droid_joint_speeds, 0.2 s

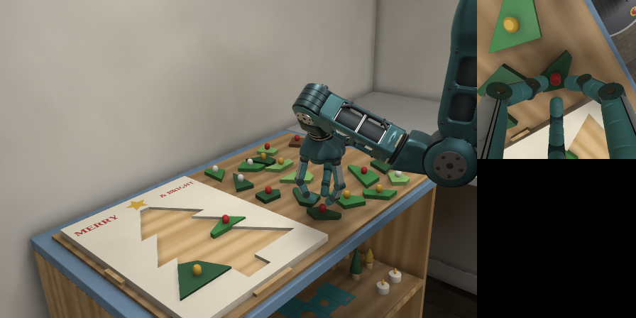R joints -24 -4 118 -42 -107 -108, 356 44 63, 0 0 -100, -44 90 0, 24, tips 0 -21 153, 18 10 153, -18 10 152. Torso joints 727. Base. Camera -279 785 566, 72 -58 -39, -64 -76 -6

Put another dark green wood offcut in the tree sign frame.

[0.01, -0.06, -0.20, 0.05, 0.20, 0.16, 0.83, 0.000, 0.000, 0.000, 0.000, 0.000, 0.000, 0.000, 0.000, 0.000, 0.000, 0.000, 0.000, 0.00]
